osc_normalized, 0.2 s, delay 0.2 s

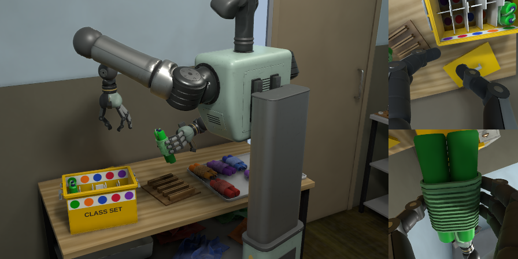R 501 -3 260, 8 96 -26, -95 15 26, 67, tips 0 -44 145, 23 41 146, 0 41 147, -23 41 146. L 579 207 384, 1 -2 -100, 61 79 -1, 66, tips 0 13 145, 23 -26 147, 0 -71 147, -23 -69 147. Base. Camera -861 1020 963, 71 -62 -35, -66 -75 -1

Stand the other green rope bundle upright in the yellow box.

[0.069, 0.168, 0.061, 0.135, -0.167, 0.017, 0.17, 0.000, 0.000, 0.000, 0.000, 0.000, 0.000, 0.000, 0.000, 0.000, 0.000, 0.000, 0.000, -0.010, -0.146, 0.045, -0.008, 0.007, -0.231, -0.05, 0.000, 0.000, 0.000, 0.000, 0.000, 0.000, 0.000, 0.000, 0.000, 0.000, 0.000, 0.000, 0.000, 0.000, 0.000]
